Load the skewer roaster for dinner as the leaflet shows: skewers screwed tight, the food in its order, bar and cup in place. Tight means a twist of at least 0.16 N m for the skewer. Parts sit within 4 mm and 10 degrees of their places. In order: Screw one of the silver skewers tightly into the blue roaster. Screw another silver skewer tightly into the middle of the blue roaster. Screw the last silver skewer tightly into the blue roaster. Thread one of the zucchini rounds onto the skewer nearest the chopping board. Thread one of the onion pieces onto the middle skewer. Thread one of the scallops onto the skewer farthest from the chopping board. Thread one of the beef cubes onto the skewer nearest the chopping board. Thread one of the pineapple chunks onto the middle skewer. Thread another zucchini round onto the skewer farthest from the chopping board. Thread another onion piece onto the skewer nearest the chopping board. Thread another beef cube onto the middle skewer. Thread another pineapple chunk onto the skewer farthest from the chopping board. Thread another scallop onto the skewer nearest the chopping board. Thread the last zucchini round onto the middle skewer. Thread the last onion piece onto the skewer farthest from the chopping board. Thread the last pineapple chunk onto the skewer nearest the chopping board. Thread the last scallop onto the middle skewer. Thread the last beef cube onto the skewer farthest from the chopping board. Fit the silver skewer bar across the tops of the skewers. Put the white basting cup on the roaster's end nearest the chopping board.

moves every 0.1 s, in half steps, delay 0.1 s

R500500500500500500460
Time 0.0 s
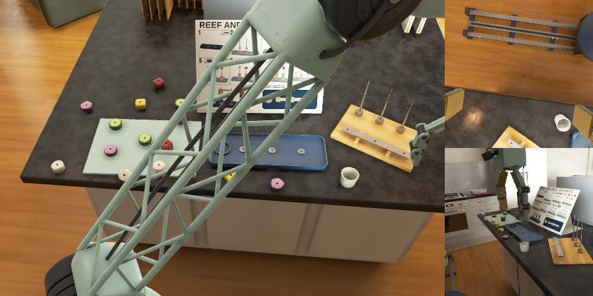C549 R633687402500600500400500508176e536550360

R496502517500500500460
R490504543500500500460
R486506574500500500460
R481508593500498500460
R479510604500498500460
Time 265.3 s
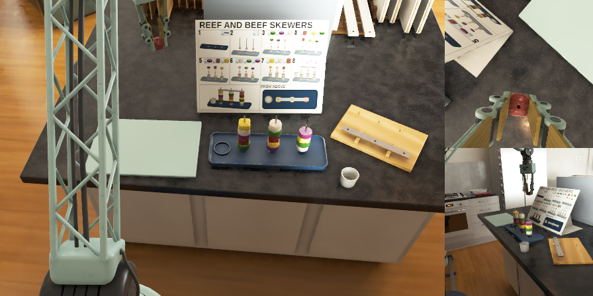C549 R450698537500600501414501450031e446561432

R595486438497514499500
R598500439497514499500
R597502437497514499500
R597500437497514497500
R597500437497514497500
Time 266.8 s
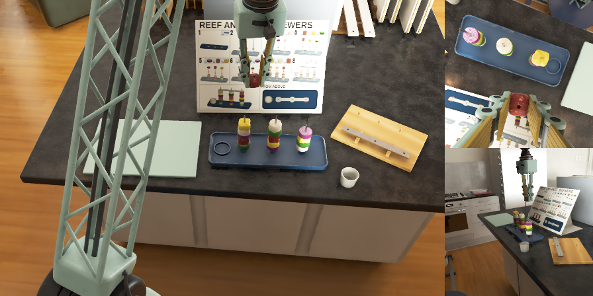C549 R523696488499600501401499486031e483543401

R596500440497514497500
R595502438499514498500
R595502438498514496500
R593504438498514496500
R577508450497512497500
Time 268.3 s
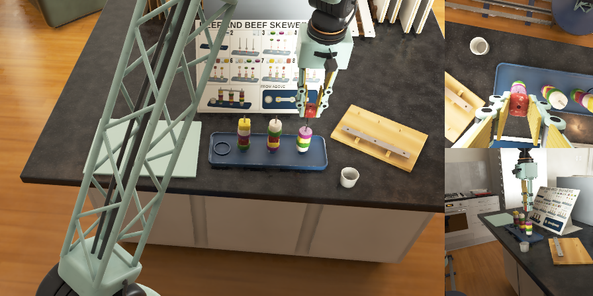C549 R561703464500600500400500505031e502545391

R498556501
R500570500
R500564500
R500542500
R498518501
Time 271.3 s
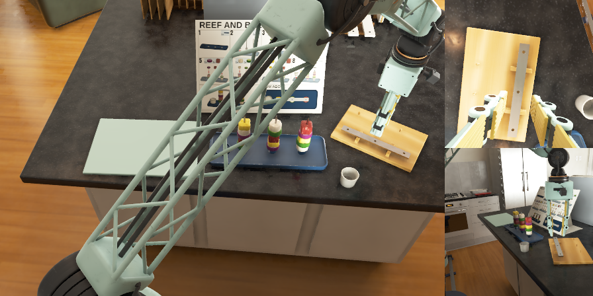C549 R617725470498600499445499417045e542579404

hold
hold
R499520498
R499540498
R502558499
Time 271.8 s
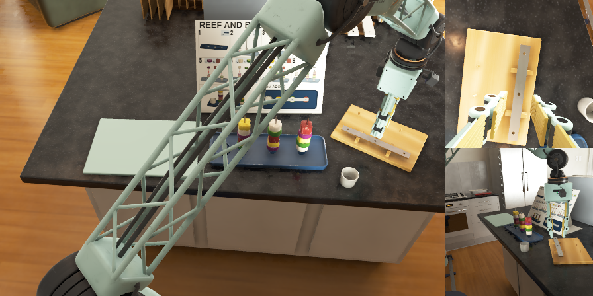C549 R618728470500600500445500417045e542579404

R502560499
R500550500
R500534500
R500514500
hold
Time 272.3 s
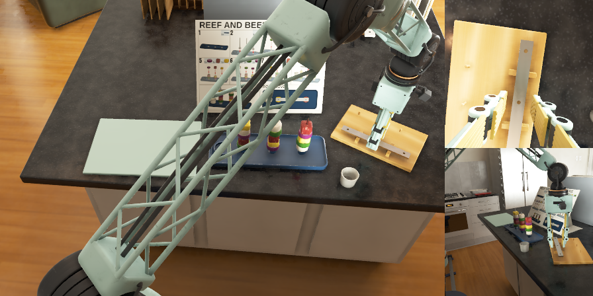C549 R618740470500600500444500417045e546586407

hold
hold
R500500500500500500460
R500500500500500500460
R500500500500500500460
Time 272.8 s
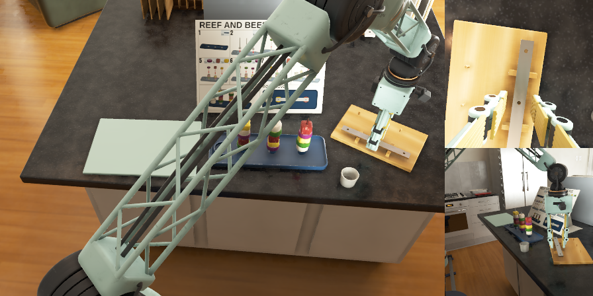C549 R618740470500600500444500417045e546586407

R500500500500500500460
R500500500500500500468
hold
hold
hold
R496472500500498500500
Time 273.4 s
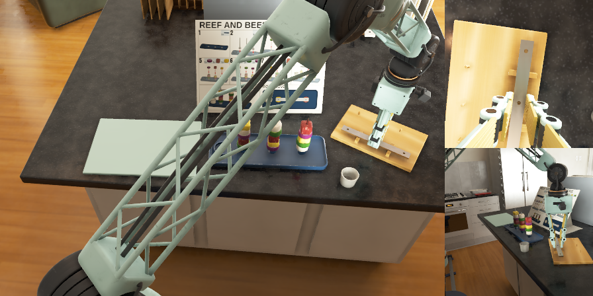C549 R618740470500600500444500417022e546586407

R486444497500496500500
R457422496500490500500
R430424495500484500500
R415424495498482501500
R413422494497482503500
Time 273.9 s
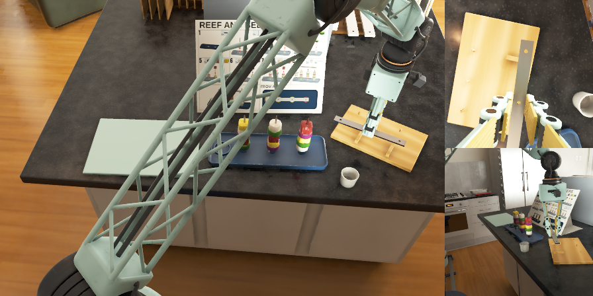C549 R608725469502600501452502412022e537574403

R415426495497480503500
R415428495497480503500
R410432493497480503500
R405438492498480505500
R399452493498482505500
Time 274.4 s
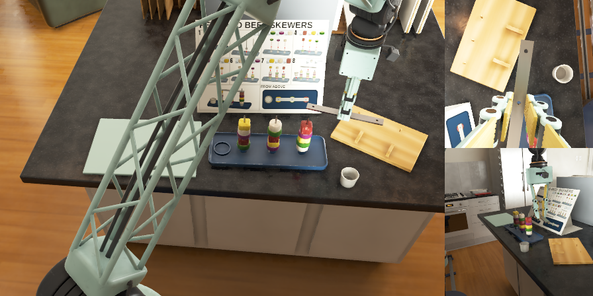C549 R584706467502600501469502405022e518556397

R393466493498482505500
R390480492497480503500
R388490493497480503500
R386500492497480503500
R390506492498482505500
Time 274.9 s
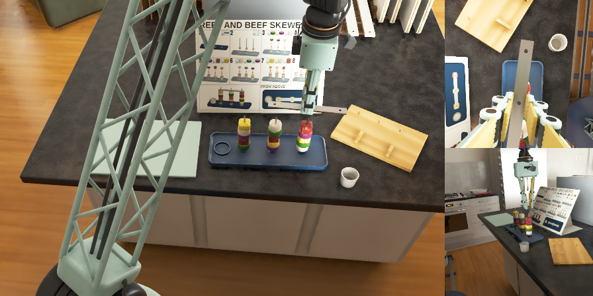C549 R556700466502600501485501401022e500543391

R410510493498486505500
R435514495500490504500
R467510499
R488504498
R501500502499500503500
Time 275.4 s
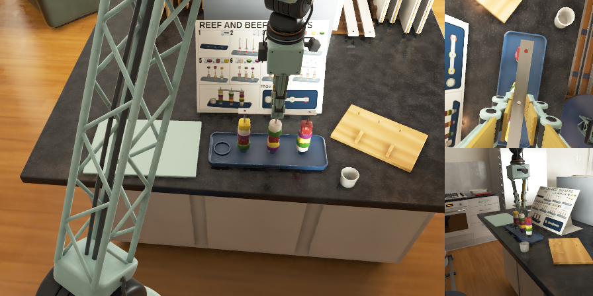C549 R538702464501600501495501400022e490539390

hold
hold
R499508498
R499516498
R500520500
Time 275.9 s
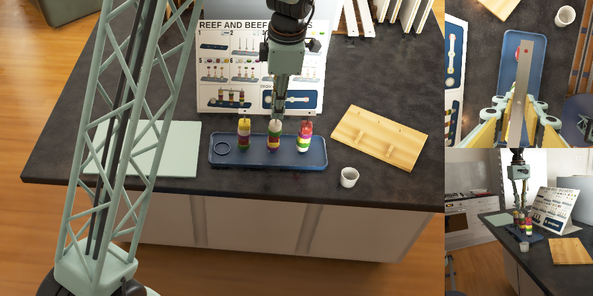C549 R538704464500600500495500400022e490540391

R500518500
hold
hold
hold
R500500500
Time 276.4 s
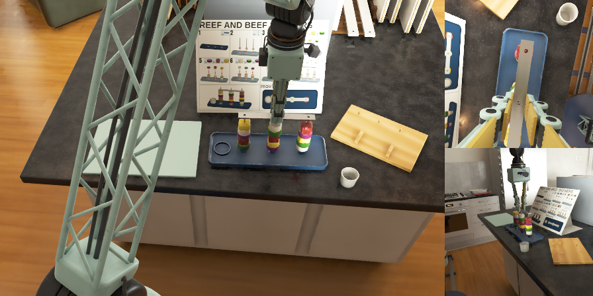C549 R538707464500600500495500400022e492541392

hold
hold
R500510500
R500522500
R500528500
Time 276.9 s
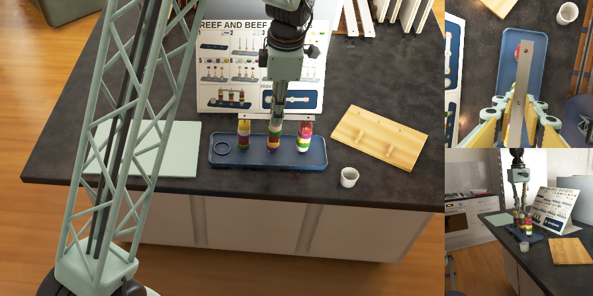C549 R538708464500600500495500400022e492541393

R500524500
hold
R500504500
hold
hold
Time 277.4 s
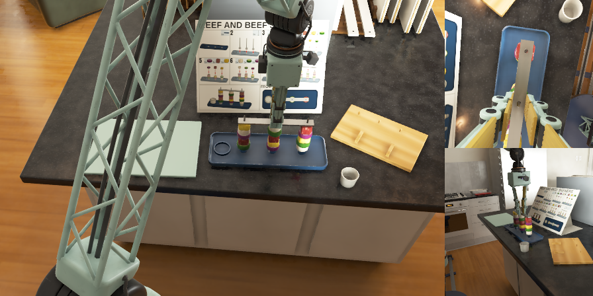C549 R538713464500600500495500400022e493543395

R500500500500500500540
R500500500500500500540
R500500500500500500540
R500502500500500500540
R500502500500500500529
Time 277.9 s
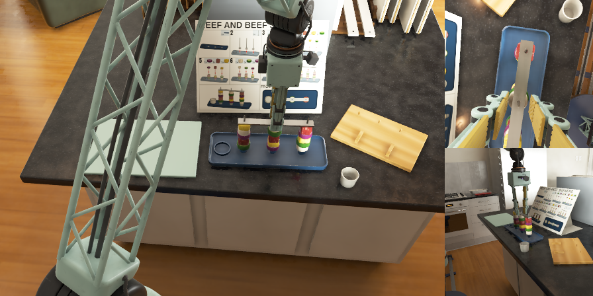C549 R538713464500600500495500400039e493543395

hold
hold
hold
R502486499
R504462500
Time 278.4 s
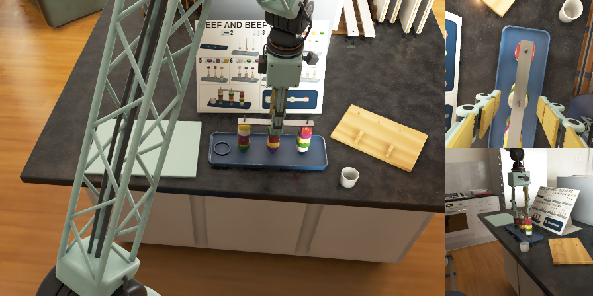C549 R538713464500600500495500400068e494543395

R526452500
R560464503
R589492505
R598518506
R600532499500498500500
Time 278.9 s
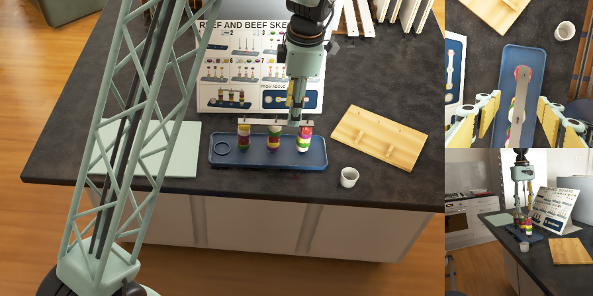C549 R549705465500600500495500400068e497543392

R599536488
R594536471
R588536456
R577536441
R567534428500498496500
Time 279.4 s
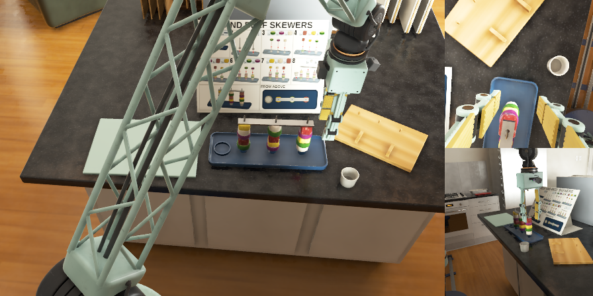C549 R576714458498600500496500400068e514552394

R560536420
R554538418
R546540428
R534538447
R518530471
